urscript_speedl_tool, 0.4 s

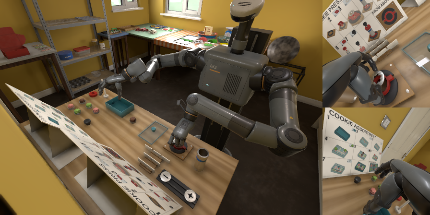R -271 479 714, -31 94 -14, -95 -31 -1, 86, tips 16 -5 124, 28 97 125, 6 98 125, -13 40 67. L 94 603 490, 0 100 -1, 60 1 80, 22, tips 17 -19 108, 26 -72 110, 6 -45 65, -13 -43 58. Base. Camera 647, 1 62 79, 100 -2 0

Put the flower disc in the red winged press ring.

speedl(in_tool([0.000, 0.000, 0.000, 0.00, 0.00, 0.00]), a=5) # right
rq_move(27) # right
set_thumb([0.000, 0.000, 0.000]) # right
set_index([0.000, 0.000, 0.000]) # right
set_middle([0.000, 0.000, 0.000]) # right
set_ring([0.000, 0.000, 0.000]) # right
speedl(in_tool([-0.013, 0.019, 0.002, 0.01, -0.02, 0.04]), a=5) # left
rq_move(236) # left
set_thumb([0.000, 0.000, 0.000]) # left
set_index([0.000, 0.000, 0.000]) # left
set_middle([0.000, 0.000, 0.000]) # left
set_ring([0.000, 0.000, 0.000]) # left
set_base([0.000, 0.000, 0.000])
